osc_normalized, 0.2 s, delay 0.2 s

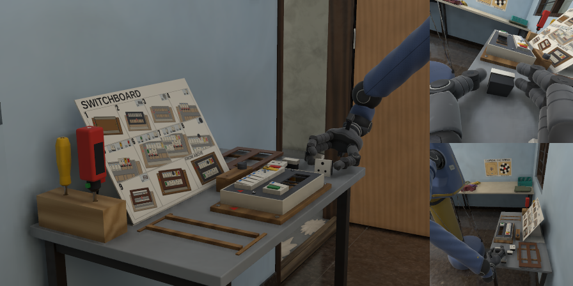R 596 -519 42, 9 97 -21, 98 -4 21, 51, tips 0 -38 177, 15 35 178, -15 37 178. Camera 136 995 467, 46 -86 -23, -88 -47 -2

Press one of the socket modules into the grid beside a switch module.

[0.001, -0.038, 0.089, -0.036, 0.005, 0.001, 0.32, 0.000, 0.000, 0.000, 0.000, 0.000, 0.000, 0.000, 0.000, 0.000]
